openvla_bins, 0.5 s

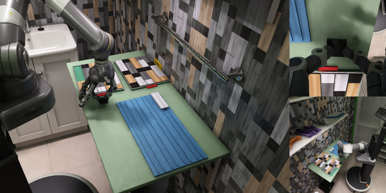R -200 0 1212, -8 80 59, -93 16 -33, 17, tips 0 -21 176, 30 103 173, 0 20 178, -30 94 176. Base. Camera 818, 3 -79 -62

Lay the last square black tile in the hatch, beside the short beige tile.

75 80 186 126 126 131 3 128 128 128 128 128 128 128 128 128 128 128 128 128 128 128
